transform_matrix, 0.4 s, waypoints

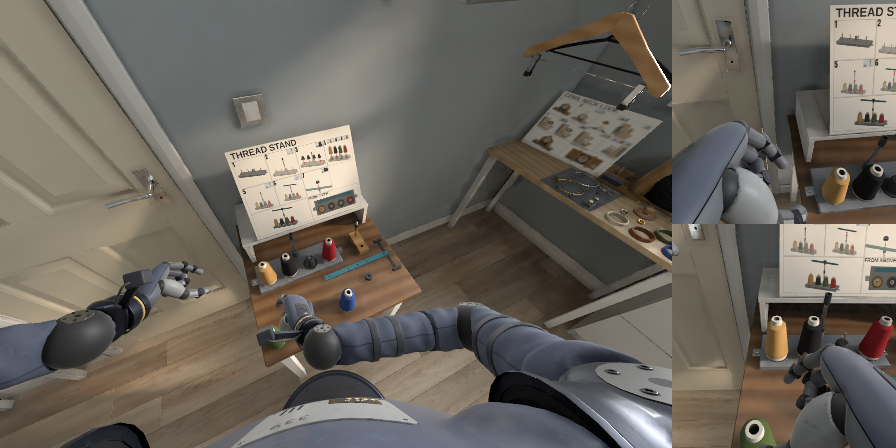R 322 126 150, 1 56 -83, 100 -2 0, 47, tips 15 4 124, 15 89 125, 6 44 74, -10 40 66, -22 39 59. L 391 286 271, 28 -50 -82, -87 -50 1, 27, tips 15 -18 124, 15 -76 125, 6 -43 74, -10 -40 66, -21 -40 59. Base. Camera 126 -8 765, 63 -7 -77, -10 -99 0
right matrix: 0.018 1.000 0.006 0.322 0.830 -0.018 0.557 0.126 0.557 -0.005 -0.830 0.150; gripper: 0.047; thumb: 0.015 0.004 0.124; index: 0.015 0.089 0.125; middle: 0.006 0.044 0.074; ring: -0.010 0.040 0.066; little: -0.022 0.039 0.059
left matrix: 0.411 -0.866 0.284 0.391 -0.706 -0.500 -0.502 0.286 0.576 0.005 -0.817 0.271; gripper: 0.027; thumb: 0.015 -0.018 0.124; index: 0.015 -0.076 0.125; middle: 0.006 -0.043 0.074; ring: -0.010 -0.040 0.066; little: -0.021 -0.040 0.059
base: 0.000 0.000 0.000

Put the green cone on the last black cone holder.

right matrix: 0.003 1.000 -0.001 0.308 0.830 -0.002 0.558 0.135 0.558 -0.002 -0.830 0.131; gripper: 0.046; little: -0.021 0.039 0.059
left matrix: 0.411 -0.866 0.284 0.391 -0.706 -0.500 -0.502 0.286 0.577 0.005 -0.817 0.271; thumb: 0.015 -0.017 0.124; index: 0.015 -0.075 0.125; little: -0.022 -0.040 0.059
